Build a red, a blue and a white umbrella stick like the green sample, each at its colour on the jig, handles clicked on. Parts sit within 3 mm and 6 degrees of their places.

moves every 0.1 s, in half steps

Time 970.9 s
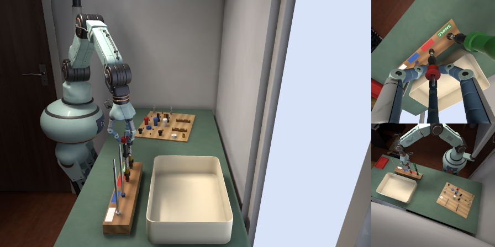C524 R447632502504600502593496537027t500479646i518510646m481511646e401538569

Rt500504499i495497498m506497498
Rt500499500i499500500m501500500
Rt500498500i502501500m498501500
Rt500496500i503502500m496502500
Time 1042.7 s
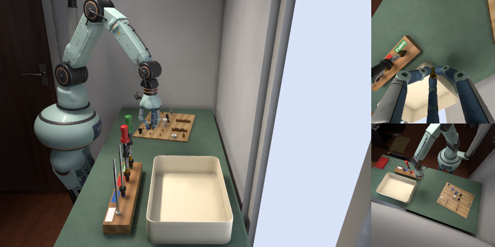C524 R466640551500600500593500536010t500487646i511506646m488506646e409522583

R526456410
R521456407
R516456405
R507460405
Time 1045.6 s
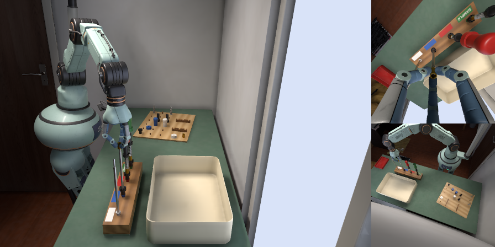C524 R447626476501600500593499537010t500487646i511506646m488506646e402540548

R500538500501500497500
R500536500502500495500
R497536499504500490500
R496532500507500480500
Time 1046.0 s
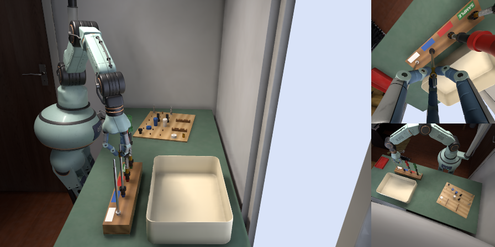C524 R447633476505600502593495536010t500487646i511506646m488506646e402542546

R493530499510498472500
R492528497511500470500
R492530497513500467500
R493530499514500466500
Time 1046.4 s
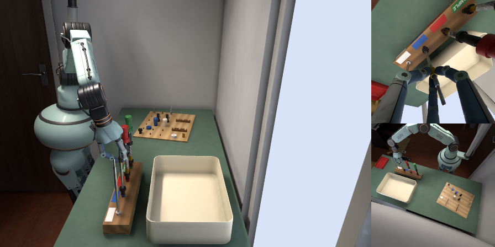C524 R446640476530595511588468535010t500488646i511507646m488507646e396543541

R495532498514500466500
R495538498510500472500
R495546498506500478500t500503499m507496496
R497556499504500488500
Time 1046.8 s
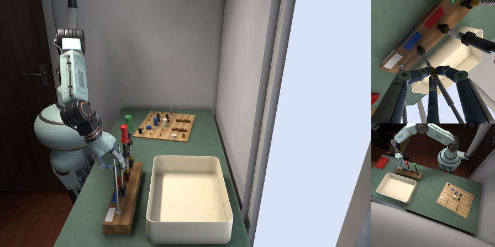C524 R446649476547587518580450532010t500488645i512507647m488507647e392548535

R500564500
R503564501502500499500
R501562502
R500554500
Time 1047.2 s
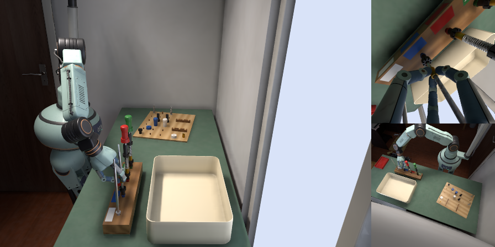C524 R446661476547586519580449532011t500488646i512507647m488507646e393556531

R500542500
R500522500
hold
hold
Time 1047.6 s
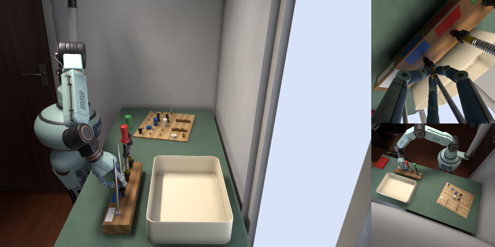C524 R446667476547586519580449532011t500488646i512507647m488506646e394560529

Rt500502499i494496496m506498497
Rt500501500i498499499m502499499
Rt500499500i501501500m499500500
Rt500497500i503501500m497501500
Rt500494500i504502500m496502500
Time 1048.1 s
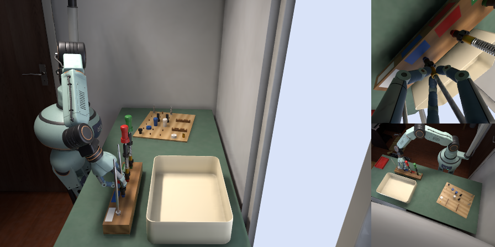C524 R446667476547586519580449532014t500487646i514508647m486507647e394560529

Rt500491501i506503500m494504500
Rt500494501i504503500m496503500
hold
R498498501t500499500
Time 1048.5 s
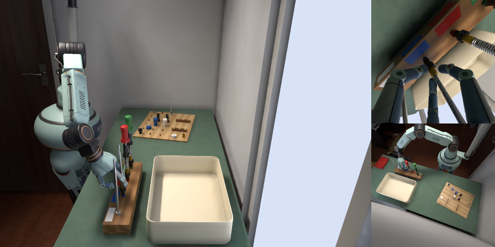C524 R446667476547586519580449532026t500479647i518511647m481510646e394560529

R492486497
R484470492
R472450490
R462434492
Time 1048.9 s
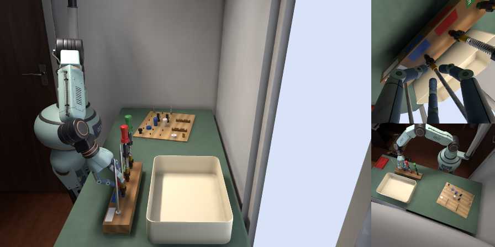C524 R442660474547586519580449532027t500479646i519511647m481510646e391556530

R455426507498500505500
R454428531497500510500
R458440562495500515500
R462454589492500518500
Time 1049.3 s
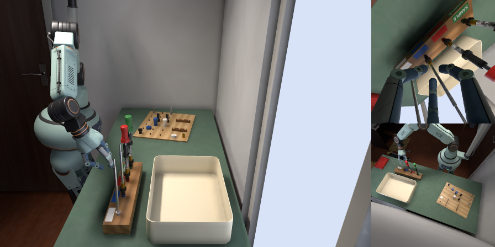C524 R432645480542589516583455533027t500479646i519511647m481510646e387540539

R467462600493498520500
R469466599494498522500
R471468598494500522500
R474468601495500519500
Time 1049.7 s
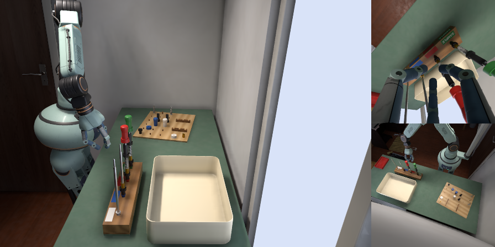C524 R425638502529595510589470535027t500479646i519511647m481510646e385523559

R483474606495498519500
R491480607494498517500
R500484608495500515500
R507490609497500514500
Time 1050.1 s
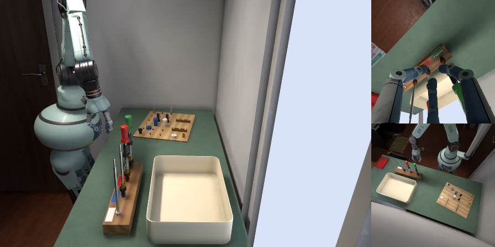C524 R422633525517598505592483536027t500479646i519511647m481510646e383512579

R516496608498500512500
R526502606499500509500
R531506604499498507500
R535510602500498506500
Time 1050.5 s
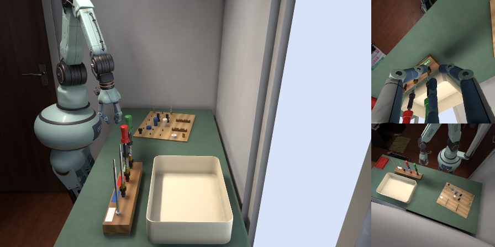C524 R425633546510599503593490536027t500479646i519511647m481510646e381509593

R539512601500500506500
R540512600500500504500
R540512598501500502500
R539514601501500504500
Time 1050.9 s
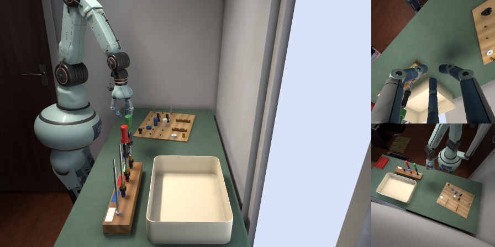C524 R434636570505600501593495537027t500479646i519511647m481510646e381508600

R539516603501500504500
R540516600501500502500
R539518603501500502500
R539518601501500502500
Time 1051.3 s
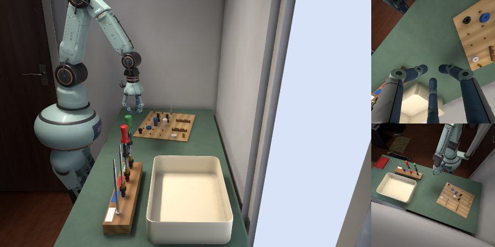C524 R442639593502600499593498536027t500479646i519511647m481510646e387509604

R539520601
R537520602503500501500
R537522602
R537524602503500501500
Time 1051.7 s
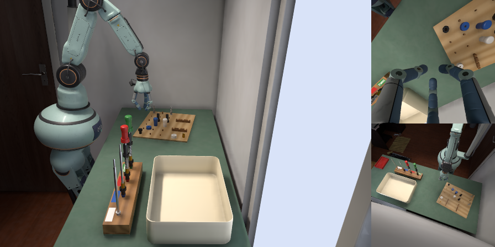C524 R450643615501600499593500536027t500479646i519511647m481510646e396512610

R538524599
R537526602
R534526601
R535528602
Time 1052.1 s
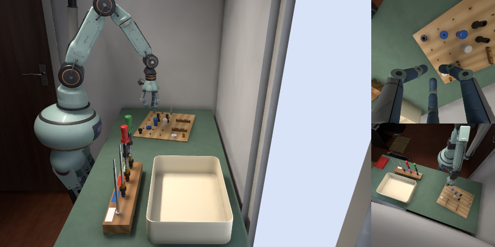C524 R457649637500600499593500536027t500479646i519511647m481510646e406518620

R536528600
R536530600
R534530601
R534530601
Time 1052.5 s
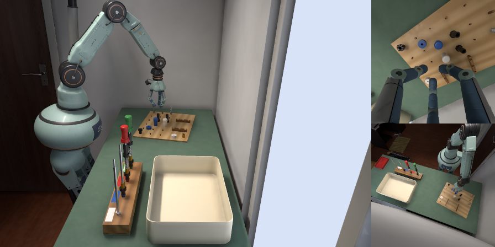C524 R464654656500600499593500536027t500479646i519511647m481510646e415526632

R534530601
R532532601
R532532601
R532532599
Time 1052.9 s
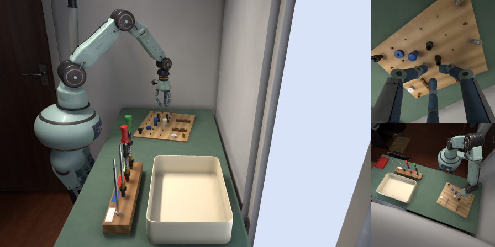C524 R472661681500600499593500536027t500479646i519511647m481510646e421538645

R531534598
R530534596
R528530590
R525528578
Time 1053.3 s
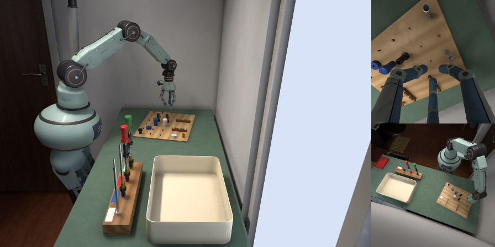C524 R478668702500600499593500536027t500479646i519511647m481510646e426553657

R520522561
R513514542
R506508521
hold
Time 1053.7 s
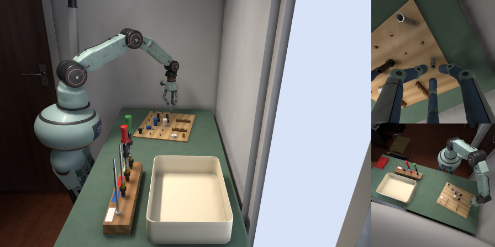C524 R481672712500600499593500536027t500479646i519511647m481510646e427562662

hold
hold
R499510498i500499500
R497524499
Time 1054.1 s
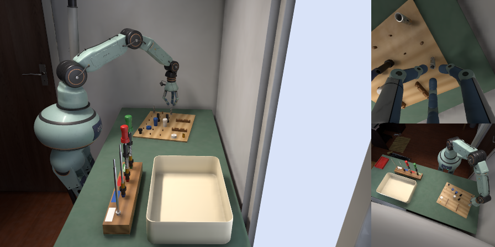C524 R481672712500600500593500536027t500479646i519511647m481510646e427562662

R497534499
R500538500
R500536500
R500528500
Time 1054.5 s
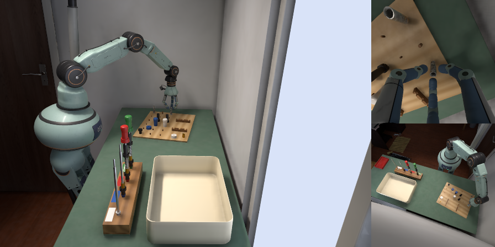C524 R480680712500600500593500536027t500479646i519510647m481510646e429567664

R500516500
hold
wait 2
Rt500505500i495497500m504498500
hold
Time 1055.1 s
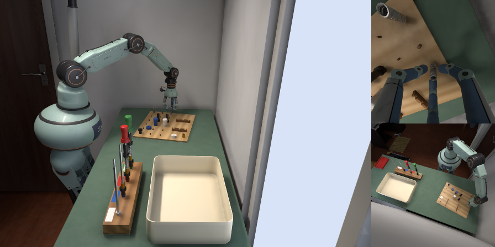C524 R480682712500600500593500536026t500479646i518510647m482510646e429568664

Rt500505500i495497500m504498500
Rt500505500i494497499m504498500
Rt500505500i495497499m504498500
Rt500505500i495497500m504498500
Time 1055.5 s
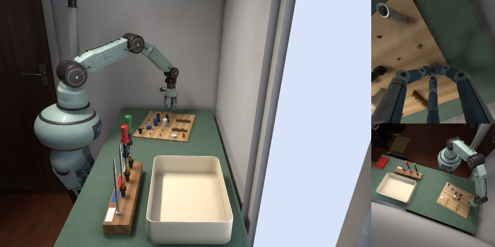C524 R480682712500600500593500536013t500486647i512506647m486508647e429568664

Rt500501500i499500500m501500500
Rt500503498i495498497m505497497
Rt500505497i492496495m508495495
Ri493496496
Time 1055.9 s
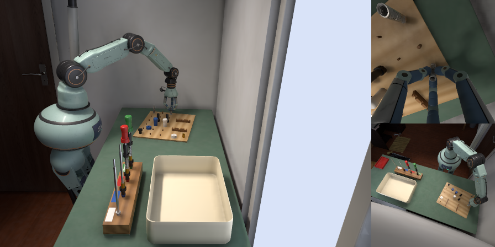C524 R480682712500600500593500536010t500487646i510506646m487507646e429568664

hold
Rm506497497
hold
hold
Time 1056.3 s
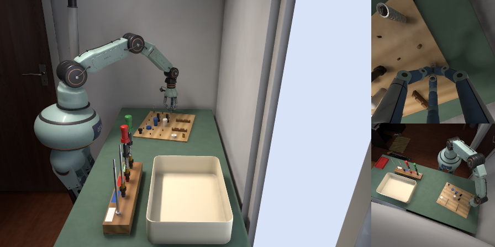C524 R480682712500600500593500536010t500487646i510505646m487507646e429568664

R500482500
R499462498
R500440496
R498422490
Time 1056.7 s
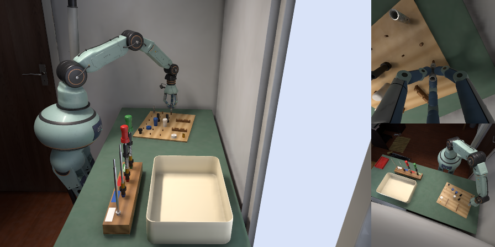C524 R480674711501600500593500537010t500487646i510505646m487507646e428563662

R498412473
R496410452
R496416431501500502500
R494428421
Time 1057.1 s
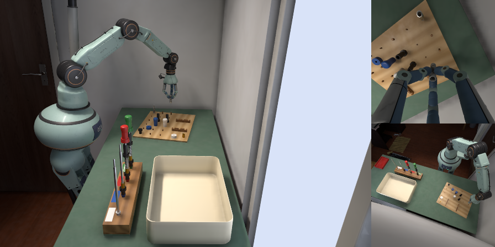C524 R480655701501600501593499537010t500487646i510505646m487507646e423546653

R493438412
R493444408
R495450403
R496458400
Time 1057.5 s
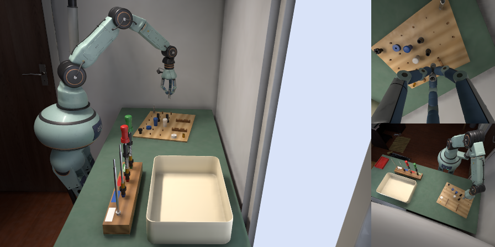C524 R478642681501600501593499537010t500487646i510505646m487507646e418532640

R497468398
R496474394
R496476394
R497476396
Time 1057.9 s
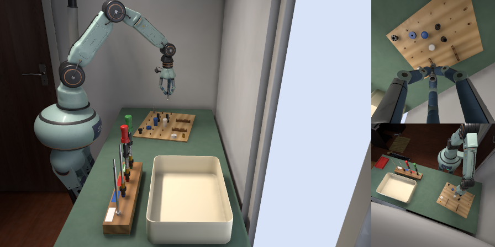C524 R478637661500600501593499537010t500487646i510505646m487507646e413524628

R496476394
R496478394i493498497m506496497
R496478394
R496478394
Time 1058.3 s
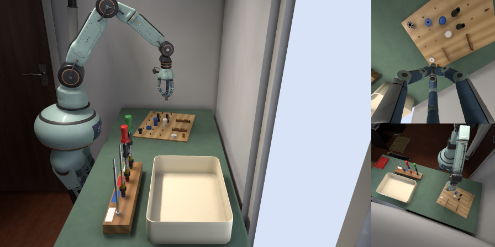C524 R477631635500600501593499537010t500487646i510506646m487507646e408518617

R496476394
R496476394
R496476394
R496478394
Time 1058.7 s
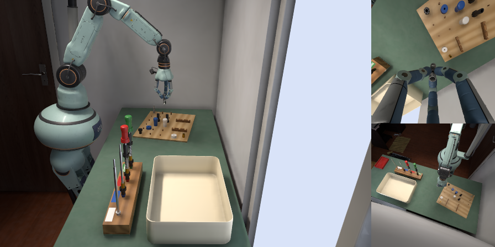C524 R476626615500600501593499537010t500487646i510506646m487507646e403515608

R495478392
R495478392
R494480395
R494480395
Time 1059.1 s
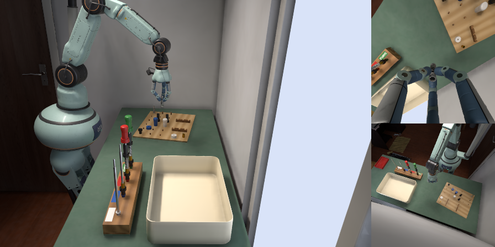C524 R475621588501600501593499537010t500487646i510506646m487507646e401515601

R494482395
R493482393i495497497m508497497
R491484393
R491484392
